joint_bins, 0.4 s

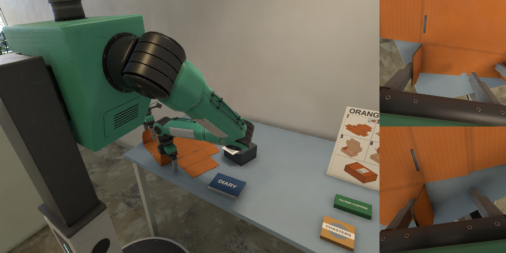R joints 43 13 -96 96 42 -83 113, 348 39 17, -1 -4 -100, -39 -92 4, 103. L joints 17 44 -44 107 50 -85 20, 435 249 73, -6 -13 -99, -38 -91 14, 104. Torso joints 810. Base. Camera -272 -607 712, 68 55 -49, 59 -80 -8

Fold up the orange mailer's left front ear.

128 128 128 128 128 128 128 241 122 108 113 123 102 133 142 240 128 128 128 128
